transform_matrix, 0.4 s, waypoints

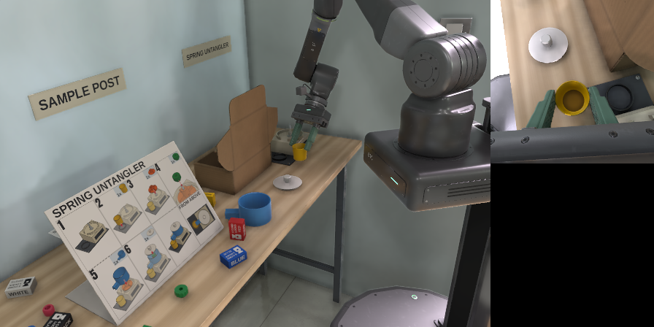R 280 -340 817, 46 38 -80, 64 -77 0, 46. Base. Camera 556 774 1321, -8 -89 -44, -99 12 -7
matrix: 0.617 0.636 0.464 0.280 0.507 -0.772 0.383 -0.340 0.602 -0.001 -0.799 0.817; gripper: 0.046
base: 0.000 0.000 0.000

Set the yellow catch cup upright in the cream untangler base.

matrix: 0.595 0.668 0.447 0.312 0.536 -0.744 0.399 -0.383 0.599 0.002 -0.801 0.817; gripper: 0.041
